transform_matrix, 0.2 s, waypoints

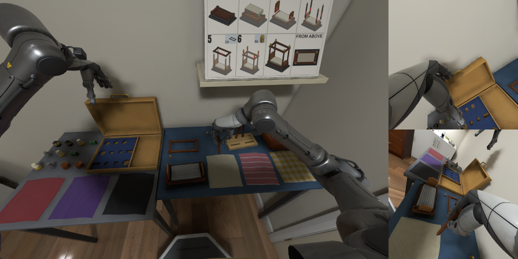R 503 -144 181, 1 0 -100, 35 94 0, 0, tips 17 42 133, 27 60 137, 6 53 133, -11 47 60. L 619 319 372, 0 0 -100, -100 0 0, 104, tips 9 10 133, 25 -112 135, 7 -113 135, -11 -113 131. Base. Head -4 45. Camera 136 -5 631, 70 -5 -71, -7 -100 0
right matrix: -0.938 0.348 0.007 0.503 0.348 0.938 -0.005 -0.144 -0.008 -0.002 -1.000 0.181; gripper: 0.000; thumb: 0.017 0.042 0.133; index: 0.027 0.060 0.137; middle: 0.006 0.053 0.133; ring: -0.011 0.047 0.060
left matrix: 0.001 -1.000 -0.003 0.619 -1.000 -0.001 0.001 0.319 -0.001 0.003 -1.000 0.372; gripper: 0.104; thumb: 0.009 0.010 0.133; index: 0.025 -0.112 0.135; middle: 0.007 -0.113 0.135; ring: -0.011 -0.113 0.131
base: 0.000 0.000 0.000
head: -0.069 0.785

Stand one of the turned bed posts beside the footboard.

right matrix: -0.979 0.205 -0.002 0.492 0.205 0.979 0.005 -0.109 0.003 0.004 -1.000 0.184; thumb: 0.016 0.055 0.128; index: 0.022 0.044 0.130; middle: 0.006 0.055 0.134
left matrix: 0.001 -1.000 -0.004 0.619 -1.000 -0.001 -0.001 0.319 0.001 0.004 -1.000 0.372
